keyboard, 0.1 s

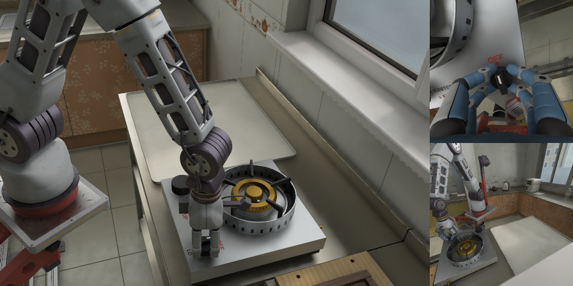R -4 689 566, 0 100 0, 6 1 -100, 14, tips 19 -14 145, 18 16 145, -18 16 145, -18 -16 145. Base. Camera 775, 2 59 81, 100 -3 0

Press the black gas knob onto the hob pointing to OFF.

> f3 x14
